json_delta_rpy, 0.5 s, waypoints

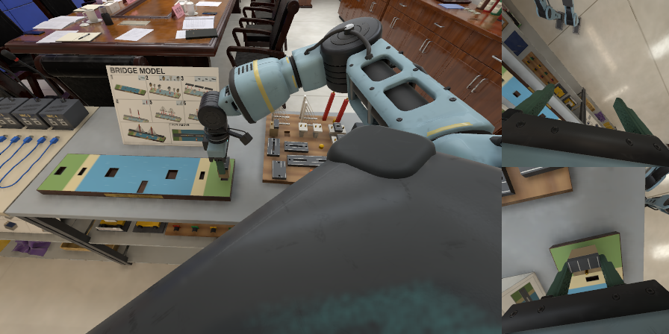R 508 -227 896, 0 0 -100, -77 64 0, 49. L 358 303 1181, 0 0 -100, 0 100 0, 110. Base. Head -38 51. Camera 126 -47 1389, 50 -39 -78, -61 -79 0

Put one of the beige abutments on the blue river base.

{"right": {"position": {"x": 0.3, "y": 1.8, "z": -10.5}, "rotation": {"roll": 0.4, "pitch": -0.3, "yaw": -0.5}, "grip": 0.36}, "base": {"forward": -0.2, "left": 0.0, "turn_left": 0.0}}
